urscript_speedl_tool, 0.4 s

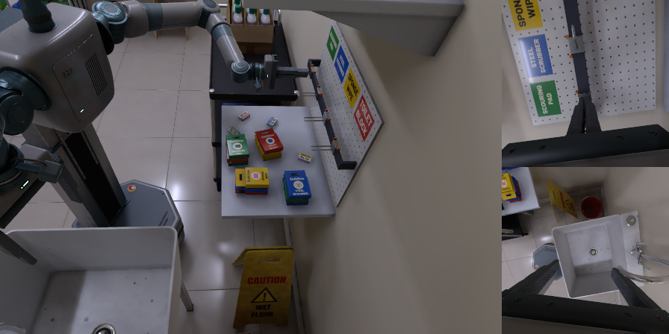R -349 568 287, 0 100 0, -29 0 -96, 128. L 263 719 1069, 100 0 6, 0 100 0, 3. Base. Camera 974, 5 78 62, 100 -7 0

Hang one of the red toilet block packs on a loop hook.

speedl(in_tool([0.000, -0.001, 0.000, 0.00, 0.00, 0.00]), a=5) # right
rq_move(0) # right
speedl(in_tool([-0.001, 0.000, 0.000, 0.00, 0.00, 0.00]), a=5) # left
rq_move(203) # left
set_base([0.000, 0.000, 0.000])
